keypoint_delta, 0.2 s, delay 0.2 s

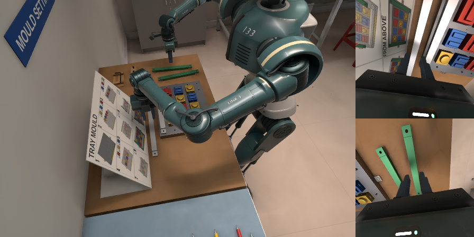R -87 759 1083, 0 100 -1, -13 1 99, 26. L -170 746 654, 0 100 -1, 99 0 17, 29. Base. Camera 832, -5 76 65, 100 6 0

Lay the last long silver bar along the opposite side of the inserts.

R501507510498501500502500500 L500500500500500499500500499 B500500500
